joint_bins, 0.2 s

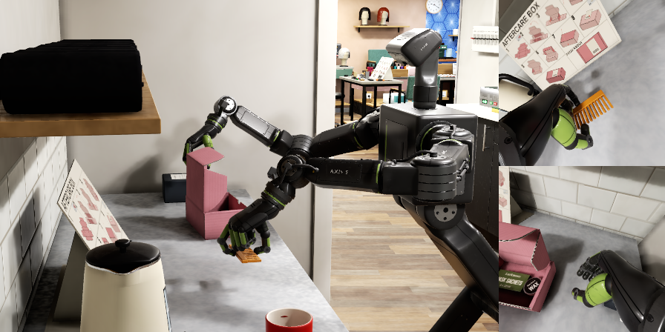R joints 58 41 -14 69 65 -88 13, 604 -348 142, -6 46 -88, 100 0 -7, 26, tips 15 27 124, 21 67 126, 4 68 126, -12 68 121, -28 70 109. L joints 88 61 -90 95 63 -60 46, 575 329 70, 1 -1 -100, -100 -7 -1, 25, tips 16 -20 107, 17 -74 108, 6 -45 63, -10 -42 56, -22 -42 51. Torso joints 399. Base. Camera 815 1769 576, -17 -97 -20, -99 17 0

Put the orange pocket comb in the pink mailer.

128 128 128 128 128 128 128 69 128 128 128 128 128 128 128 128 128 128 128 128 128 128 128 131 139 131 167 116 106 160 24 128 128 128 128 128 128 128 128 128 128 128 128 128 128 128 128 128 128 128
